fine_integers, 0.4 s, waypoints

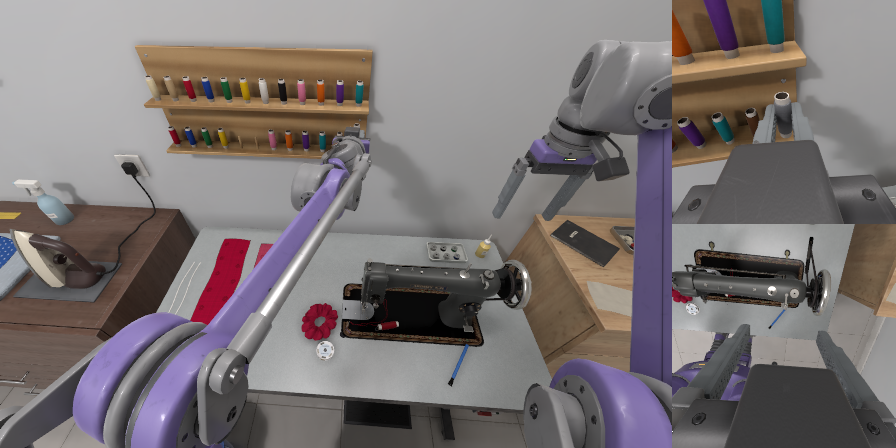R 443 -317 432, 0 0 -100, 0 -100 0, 80. L 722 -2 427, 97 -9 -24, -10 -100 0, 17. Camera 40 5 795, 69 5 -72, 7 -100 0
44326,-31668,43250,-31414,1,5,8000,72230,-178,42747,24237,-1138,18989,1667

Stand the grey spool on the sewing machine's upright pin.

44288,-31657,43265,-31417,1,-5,8000,60004,-10000,38685,23169,-3390,18162,0
